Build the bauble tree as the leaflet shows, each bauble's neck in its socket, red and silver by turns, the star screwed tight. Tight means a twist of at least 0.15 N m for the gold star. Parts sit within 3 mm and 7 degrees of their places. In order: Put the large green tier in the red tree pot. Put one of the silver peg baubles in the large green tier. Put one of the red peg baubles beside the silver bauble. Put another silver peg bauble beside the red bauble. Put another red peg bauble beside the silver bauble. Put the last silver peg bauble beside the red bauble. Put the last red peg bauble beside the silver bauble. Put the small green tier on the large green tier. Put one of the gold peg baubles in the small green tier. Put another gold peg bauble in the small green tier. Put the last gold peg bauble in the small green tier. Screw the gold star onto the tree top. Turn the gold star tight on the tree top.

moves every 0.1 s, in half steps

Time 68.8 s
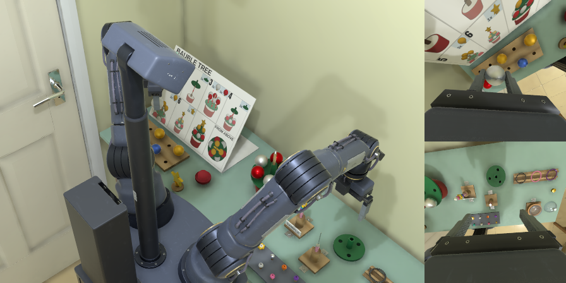C544 R598810503500600500563500423110e551720448 L459836641500600501500501400044e441727582

L566418458498506501500
L579434452499506498500
L589450445499506498500
L595470441
L595486441500504500500
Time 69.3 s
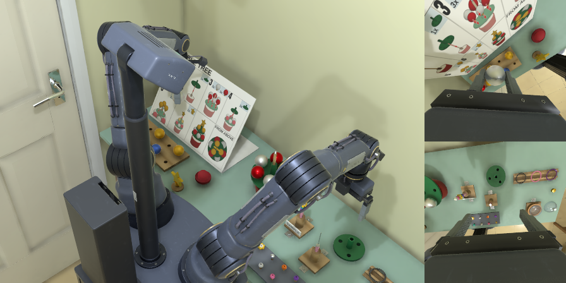C544 R598810503500600500563500423110e551720448 L480820629500600500495500400044e442721573

L599496439500506500500
L600498438500506500500
L598498437
L598498437499504498500
L597498440499506498500
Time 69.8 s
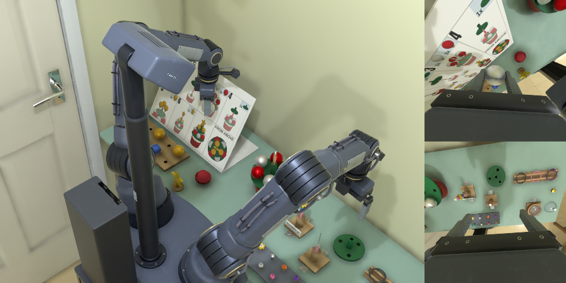C544 R599810503500600500563500423110e551720448 L506820613500600500491500400044e451721574

L599500439500506500500
L600500438500504500500
L597498440499504498500
L599498439499506498500
L597498440
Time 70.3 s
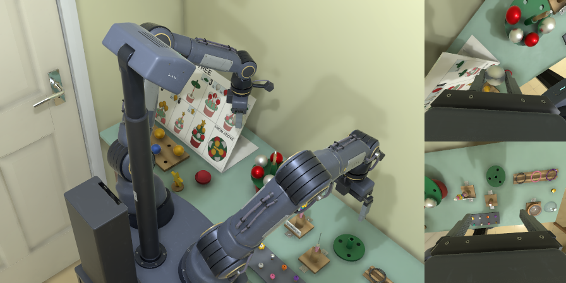C544 R599810503500600500563500423110e551720448 L532820598500600500486500401044e466724575

L600500438502504499500
L600500438502506499500
L597502440
L595506441499504498500
L589520445499504498500
